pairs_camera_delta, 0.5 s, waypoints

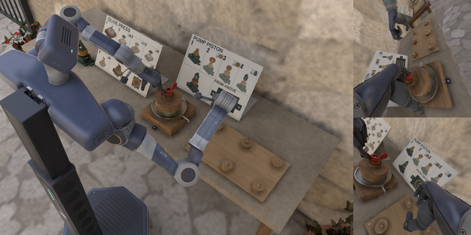R 154 -22 1482, -17 61 77, 19 -75 63, 28, tips 16 17 106, 16 77 108, 6 44 74, -10 40 66, -22 39 59. L -109 -126 1581, 4 51 86, -97 -20 16, 65, tips 15 7 125, 16 -103 125, 6 -43 74, -10 -40 66, -21 -40 59. Base. Camera 1315, 0 -65 -76

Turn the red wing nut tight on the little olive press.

R: position x=-1 y=-1 z=+0 rotation rx=+0.1 ry=-0.1 rz=-0.4 grip=+1 thumb thumb_x=-1 thumb_y=+0 thumb_z=+0 index index_x=+0 index_y=-1 index_z=+0 middle middle_x=+0 middle_y=+0 middle_z=+0 ring ring_x=+0 ring_y=+0 ring_z=-1 little little_x=+0 little_y=+0 little_z=+0 | L: position x=-11 y=-8 z=+8 rotation rx=+0.2 ry=-0.1 rz=-0.3 grip=-14 thumb thumb_x=+0 thumb_y=-1 thumb_z=+0 index index_x=-2 index_y=+1 index_z=-1 middle middle_x=+0 middle_y=+0 middle_z=-1 ring ring_x=+0 ring_y=+0 ring_z=-1 little little_x=+0 little_y=+0 little_z=+0 | base forward=+0 left=+0 turn_left=+0.0
